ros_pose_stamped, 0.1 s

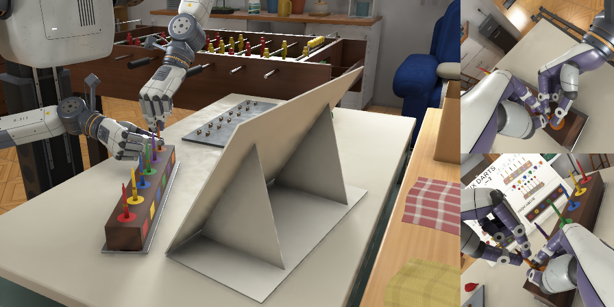R 419 -6 73, 62 74 -27, 77 -64 0, 0, tips 15 37 124, 16 54 126, 7 45 65, -10 42 58, -21 41 53. L 421 -5 110, 1 0 -100, -9 100 0, 0, tips 16 -38 124, 16 -54 125, 7 -45 63, -10 -42 57, -22 -42 51. Base. Camera 1148 -628 448, -58 71 -40, 77 63 0
right_pose: {position: {x: 0.4187, y: -0.0056, z: 0.0735}, orientation: {x: -0.724, y: -0.336, z: -0.545, w: 0.256}}
right_gripper: {position: 0.0000}
right_thumb: {thumb_x: 0.0153, thumb_y: 0.0372, thumb_z: 0.1240}
right_index: {index_x: 0.0161, index_y: 0.0544, index_z: 0.1263}
right_middle: {middle_x: 0.0065, middle_y: 0.0445, middle_z: 0.0650}
right_ring: {ring_x: -0.0100, ring_y: 0.0424, ring_z: 0.0579}
right_little: {little_x: -0.0214, little_y: 0.0408, little_z: 0.0527}
left_pose: {position: {x: 0.4206, y: -0.0050, z: 0.1099}, orientation: {x: -0.047, y: 0.999, z: -0.002, w: 0.004}}
left_gripper: {position: 0.0000}
left_thumb: {thumb_x: 0.0155, thumb_y: -0.0382, thumb_z: 0.1242}
left_index: {index_x: 0.0164, index_y: -0.0535, index_z: 0.1250}
left_middle: {middle_x: 0.0067, middle_y: -0.0451, middle_z: 0.0629}
left_ring: {ring_x: -0.0100, ring_y: -0.0423, ring_z: 0.0566}
left_little: {little_x: -0.0219, little_y: -0.0418, little_z: 0.0515}
base: {forward: 0.0000, left: 0.0000, turn_left: 0.000}

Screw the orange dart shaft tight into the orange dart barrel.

right_pose: {position: {x: 0.4179, y: -0.0050, z: 0.0729}, orientation: {x: -0.723, y: -0.337, z: -0.545, w: 0.257}}
right_gripper: {position: 0.0005}
right_thumb: {thumb_x: 0.0152, thumb_y: 0.0438, thumb_z: 0.1218}
right_index: {index_x: 0.0174, index_y: 0.0463, index_z: 0.1239}
right_middle: {middle_x: 0.0065, middle_y: 0.0447, middle_z: 0.0655}
right_ring: {ring_x: -0.0101, ring_y: 0.0427, ring_z: 0.0577}
right_little: {little_x: -0.0214, little_y: 0.0408, little_z: 0.0519}
left_pose: {position: {x: 0.4218, y: -0.0030, z: 0.1090}, orientation: {x: -0.008, y: 1.000, z: 0.002, w: 0.002}}
left_thumb: {thumb_x: 0.0149, thumb_y: -0.0470, thumb_z: 0.1213}
left_index: {index_x: 0.0177, index_y: -0.0450, index_z: 0.1218}
left_middle: {middle_x: 0.0067, middle_y: -0.0450, middle_z: 0.0635}
left_ring: {ring_x: -0.0105, ring_y: -0.0418, ring_z: 0.0568}
left_little: {little_x: -0.0215, little_y: -0.0415, little_z: 0.0520}
